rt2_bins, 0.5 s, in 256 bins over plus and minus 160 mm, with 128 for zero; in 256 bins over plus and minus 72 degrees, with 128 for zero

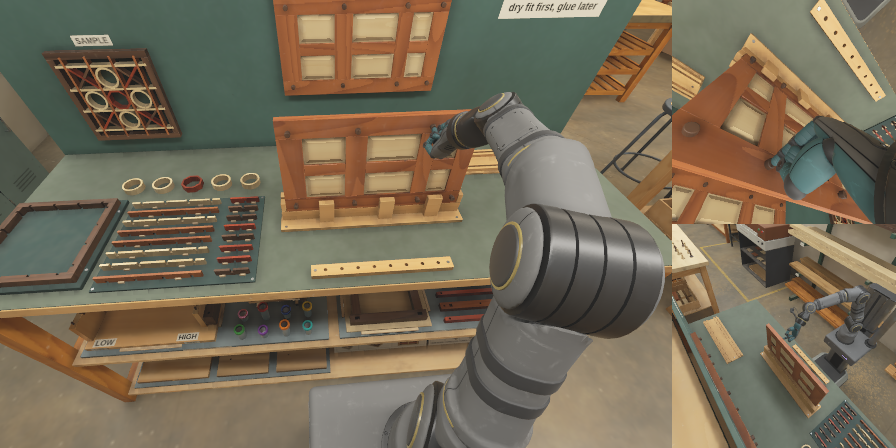R 598 -116 1129, 99 0 -10, -9 34 -93, 0, tips 17 37 67, 15 39 104, 5 37 62. Base. Head -5 48. Camera 12 152 1494, 67 -6 -74, -9 -100 0

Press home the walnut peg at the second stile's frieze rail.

0 109 128 127 128 128 128 255 128 128 128 128 128 128 128 128 128 129 128 128 128 128
